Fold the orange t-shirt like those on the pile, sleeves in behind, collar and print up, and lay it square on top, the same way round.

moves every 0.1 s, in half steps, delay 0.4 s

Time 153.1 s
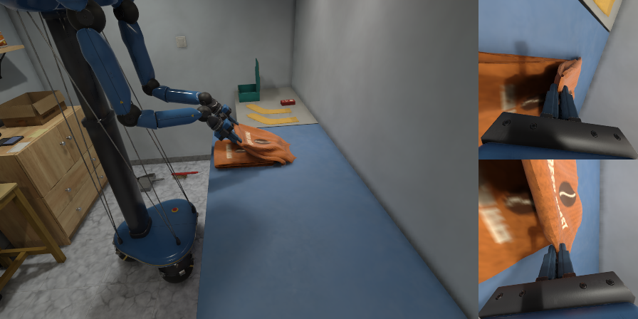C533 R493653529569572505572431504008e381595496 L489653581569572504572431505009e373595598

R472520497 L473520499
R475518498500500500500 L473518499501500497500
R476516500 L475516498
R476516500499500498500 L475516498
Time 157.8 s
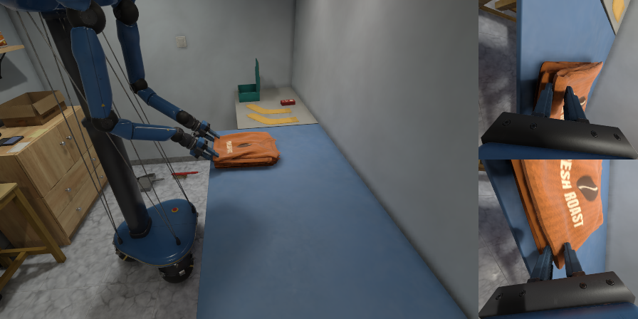C533 R462672527576565504565424504025e360594484 L460672578576565505565424504025e353595606

hold
R497498499 L497496499498500501500
R496494500499500503500 L493494499
R493494499 L491494500499500503500
R491492500501500502500 L489494500500500504500
R488492499500500504500 L488492499500500504500
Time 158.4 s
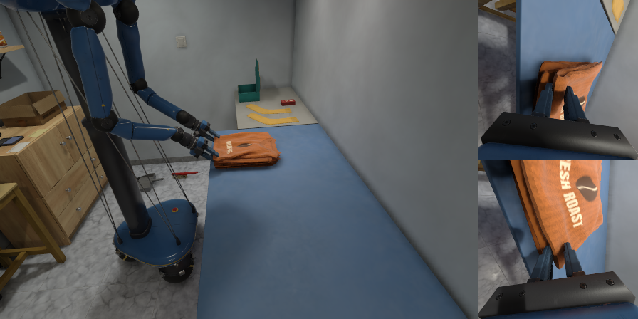C533 R462672527575565504565424504025e360594484 L460672578576565505565424504025e352594606

R488490499500500504500 L488490497500500504500
R488488499500500504500 L487488499500500504500
R488486499499500507500 L485486500501500506500
R485482500500500509500 L482482499500500509500
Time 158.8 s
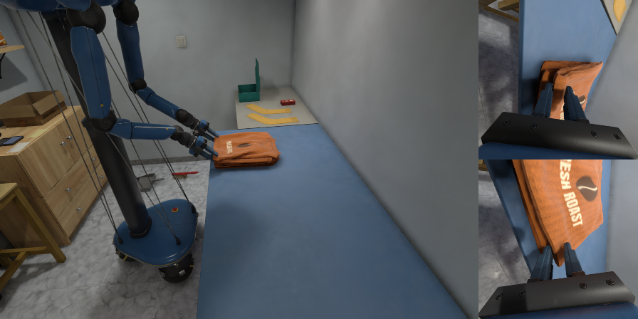C533 R461671527574567504566425504025e359594483 L458670578574567504567426505025e351594607

R482480499499500512500 L481478497499500512500
R483474497498500514500 L482474499499500513500
R486468498500500515500 L487468499500500515500
R490460498499500513500 L491462500498500516500
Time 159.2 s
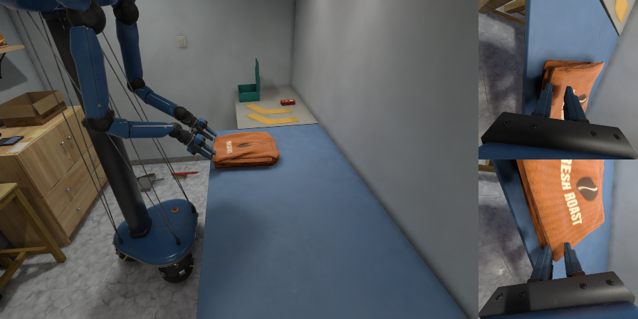C533 R458668526571570504570428504025e357593482 L455668578572570504570428505025e348594609

R495456498499500513540 L496456500498500514540
R502450499499500513540 L503448503499500513540
R509444500499500513540 L508444503499500513540
R515440500499500512540 L515442504499500512540
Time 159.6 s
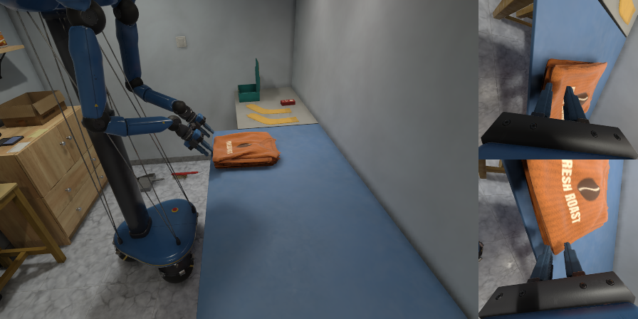C533 R454662526564577504576436504025e354593480 L451662578564576504576436505025e346593610

R519440498498500510540 L520440504500500509540
R523442496499500507540 L520440504501498506540
R523444496500500504532 L521444504500500504529
R522446499500500504500 L522448505500500504500
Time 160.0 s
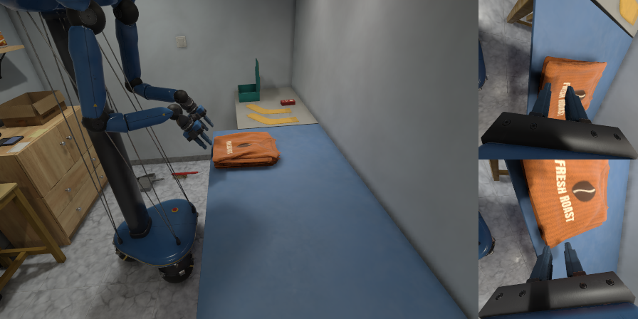C533 R455649526555583504583445505041e355593482 L452650578555584503583445506044e347593608

R521450497 L520450506
R521456497499500503500 L518456505501500502500
R517460499 L520460504501500502500
R517464499 L517464503
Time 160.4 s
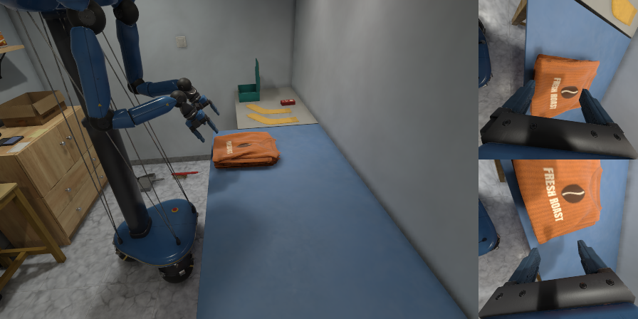C533 R459638525551586503586449505081e358594485 L455638579551586503586449506094e351594605

R515468500499500503500 L514468502499500503500
R513472499 L512472501
R511476500 L512474503
R506486499 L507486501
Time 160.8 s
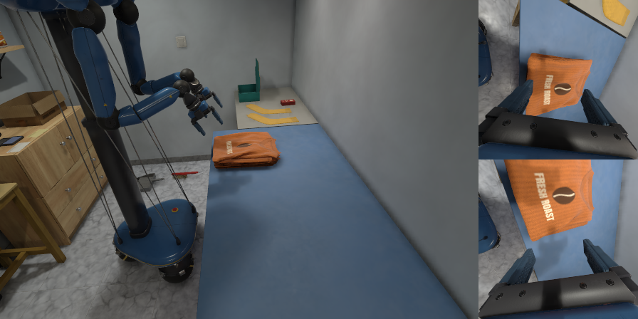C533 R463627525550587503587450506094e365595489 L460627580550587503587450506094e358595602

hold
hold
hold
hold
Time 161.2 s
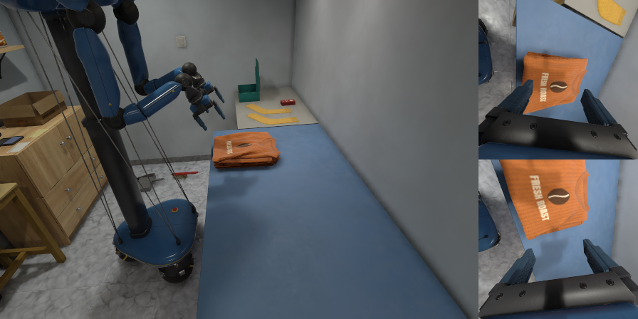C533 R466622525548587503587452506094e368595491 L463622580548587502587451506094e361595601

hold
hold
hold
hold
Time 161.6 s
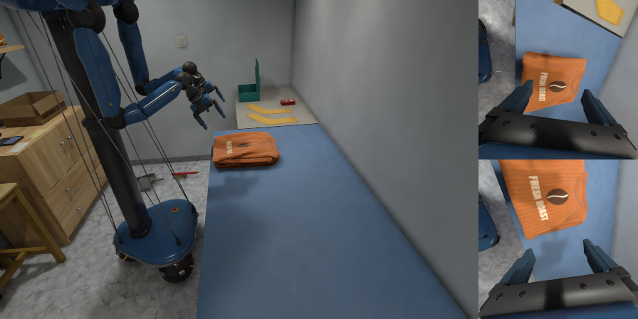C533 R466621524548587503587452506094e369595491 L463621580549587502587451506094e362595601

R500498500
hold
hold
hold
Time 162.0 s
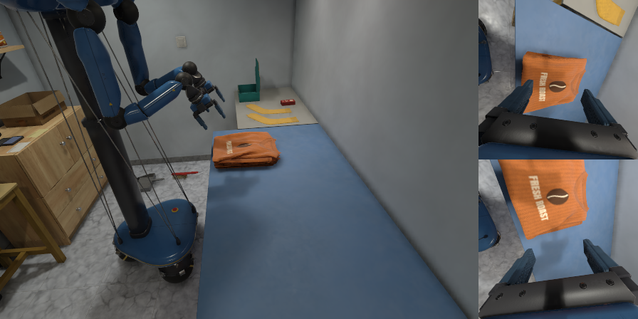C533 R466622525548587503587452506094e369595491 L463622580549587502587451506094e362595601

hold
R500500500
